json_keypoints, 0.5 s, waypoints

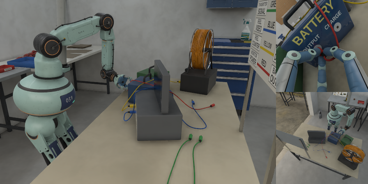R 387 221 47, 86 -48 -18, -32 -21 -92, 7, tips 0 -12 145, 11 6 145, -9 5 144. Base. Camera 773 -1035 493, -25 91 -34, 96 27 0
{"arm": {"points": [284.1, 278.6, 68.5, 391.2, 223.4, 59.1, 382.6, 217.7, 34.0], "thumb": [0.0, -12.2, 144.7], "index": [10.6, 5.8, 144.7], "middle": [-9.0, 5.5, 144.2]}, "base": [0.0, 0.0, 0.000]}

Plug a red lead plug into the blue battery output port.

{"arm": {"points": [293.0, 277.0, 68.5, 399.0, 221.3, 55.8, 392.7, 217.0, 37.3], "thumb": [0.0, 2.7, 136.3], "index": [-9.8, -5.7, 130.9], "middle": [10.0, -5.4, 131.0]}, "base": [0.2, 0.0, 0.000]}
